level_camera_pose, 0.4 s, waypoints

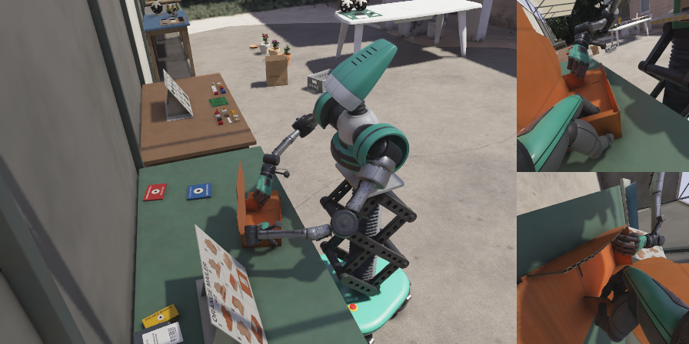R -101 1088 1470, -59 79 -14, 19 -3 -98, 0, tips 16 34 107, 20 48 107, 6 45 63, -10 43 56, -22 42 50. L -30 1094 1230, 38 91 19, 11 15 -98, 5, tips 18 -31 124, 21 -50 124, 5 -52 124, -12 -53 122, -28 -67 109. Base. Camera 1122, -4 53 85, 100 8 0
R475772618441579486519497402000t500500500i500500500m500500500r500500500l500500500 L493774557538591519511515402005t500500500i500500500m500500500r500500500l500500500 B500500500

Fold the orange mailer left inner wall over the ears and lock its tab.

R475772617441579486520497402000t501506495i503487488 L492774557537591518511515402000t500476492i499507497m500503499r501503499
